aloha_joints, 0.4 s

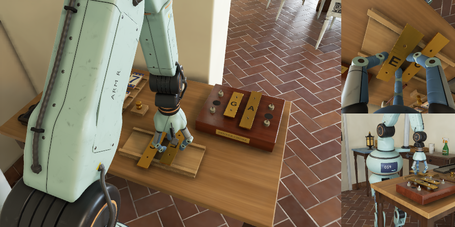R joints -22 30 127 -9 17 -80, 342 145 50, 1 0 -100, -35 94 0, 42, tips 0 -32 147, 23 15 145, -22 15 146. Torso joints 292. Base. Camera -37 -237 693, 51 51 -69, 67 -74 -5
[-0.381, 0.516, 2.216, -0.162, 0.296, -1.390, 0.29, 0.000, -0.032, 0.147, 0.023, 0.015, 0.145, -0.022, 0.015, 0.146, 0.292, 0.000, 0.000, 0.000]

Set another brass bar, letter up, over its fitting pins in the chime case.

[-0.305, 0.430, 2.128, -0.083, 0.470, -1.164, 0.19, 0.000, -0.023, 0.144, 0.021, 0.007, 0.144, -0.019, 0.006, 0.143, 0.292, 0.000, 0.000, 0.000]
